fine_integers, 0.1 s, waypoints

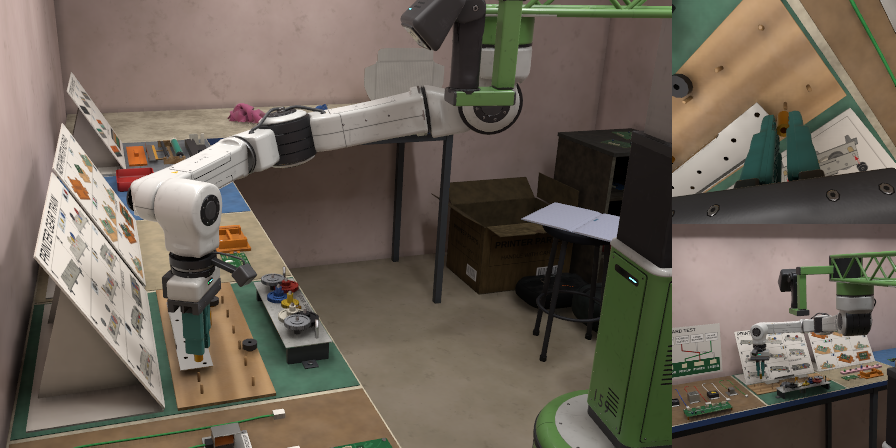R 859 250 74, 0 0 -100, 34 94 0, 12. Base. Camera 806 1259 626, -15 -93 -34, -99 15 2
85897,24968,7363,-5494,-30924,9,1220,0,0,0

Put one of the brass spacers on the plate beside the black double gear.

80653,23746,11363,-6745,-30700,-25,13,9,9,-1
